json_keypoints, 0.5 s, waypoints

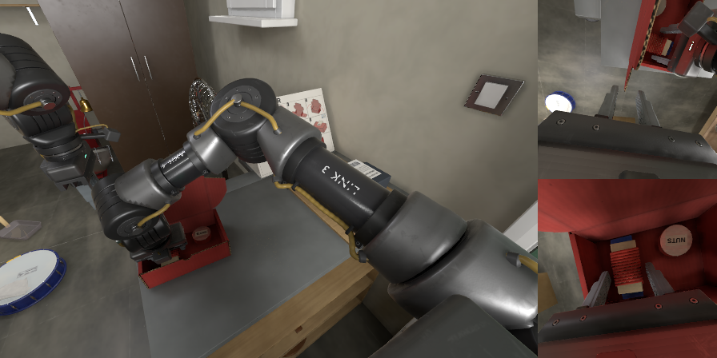R 551 53 908, 40 0 -92, 0 -100 0, 61. L 630 150 1074, 0 -3 -100, -100 1 0, 32. Base. Camera 128 -38 1418, 70 -35 -62, -44 -90 0
{"right": {"points": [502.2, 53.0, 1018.0, 550.6, 93.8, 908.2, 550.5, 12.3, 908.1]}, "left": {"points": [630.1, 154.1, 1193.8, 603.7, 150.3, 1074.0, 655.6, 149.9, 1073.8]}, "base": [0.0, 0.0, 0.000]}

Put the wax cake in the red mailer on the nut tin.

{"right": {"points": [502.7, -13.7, 1104.7, 551.2, 27.2, 994.9, 551.1, -54.3, 994.8]}, "left": {"points": [629.7, 153.8, 1194.2, 603.4, 150.1, 1074.3, 655.2, 149.7, 1074.2]}}
